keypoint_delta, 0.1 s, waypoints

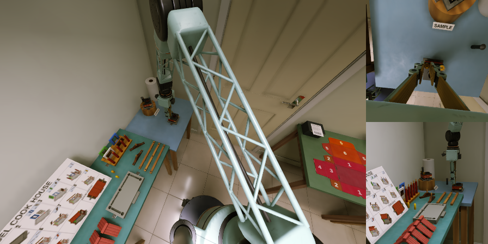R -120 857 667, 0 100 0, 37 0 93, 19. Camera 944, 0 82 57, 100 0 0

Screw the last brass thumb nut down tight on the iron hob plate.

R500500500503500507500500491
